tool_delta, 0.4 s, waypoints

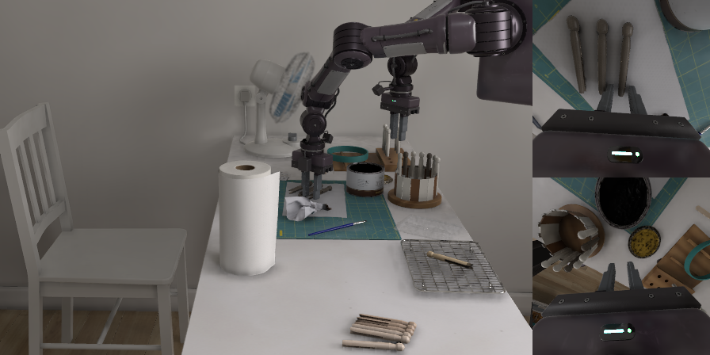R 390 530 2063, 0 100 0, -60 0 80, 21. L 131 670 1940, 0 100 0, 78 0 -63, 26. Base. Camera 687, 0 31 95, 100 0 0

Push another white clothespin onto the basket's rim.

R434576499500500524500 L500500501500500500474 B500500500
